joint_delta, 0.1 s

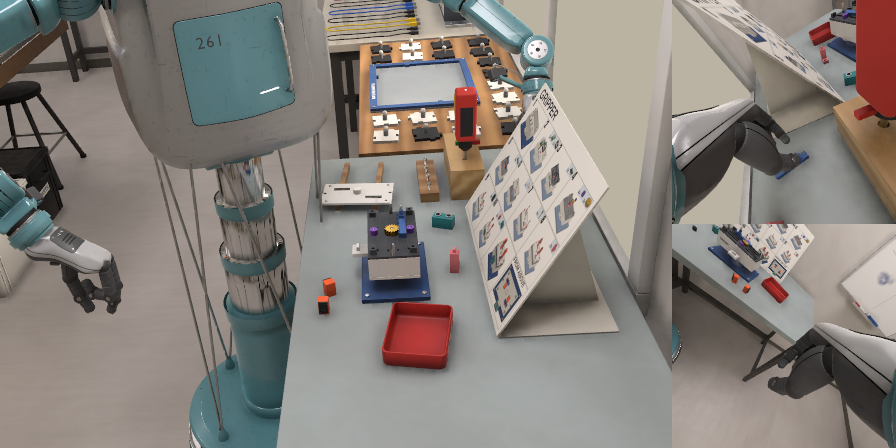R joints 50 73 -74 97 103 -37 -48, 413 -342 952, 0 0 -100, 58 82 0, 10, tips 15 29 125, 15 64 125, 7 44 74. L joints -41 58 20 75 119 -47 -66, 227 554 868, -8 -21 -97, -97 25 3, 11, tips 15 -29 124, 15 -65 125, 6 -44 74. Torso joints 436. Base. Camera 1409 -335 1599, -80 31 -51, 40 91 -9

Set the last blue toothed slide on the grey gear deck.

R500500500500499500501501t500500500i500499500m500500500 L506479503497504517510499t500499500i499500500m500500499 B500500500
